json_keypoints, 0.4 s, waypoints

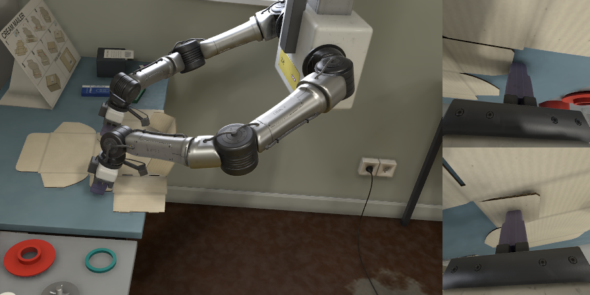R 670 6 26, 35 5 -93, 9 99 9, 0. L 694 278 18, 34 -2 -94, 8 100 1, 0. Base. Camera 642 1431 965, -20 -80 -57, -98 18 10
{"right": {"points": [627.6, 0.2, 138.0, 668.8, -3.5, 25.0, 670.7, 16.3, 26.7]}, "left": {"points": [653.1, 281.1, 130.5, 695.1, 288.3, 17.9, 693.4, 268.3, 17.8]}, "base": [0.0, 0.0, 0.000]}

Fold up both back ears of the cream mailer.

{"right": {"points": [627.0, -1.2, 130.4, 667.8, -6.2, 17.2, 669.8, 15.1, 19.0]}, "left": {"points": [651.9, 271.6, 145.7, 693.4, 279.1, 32.9, 691.5, 257.8, 32.8]}, "base": [-0.2, 0.0, 0.000]}
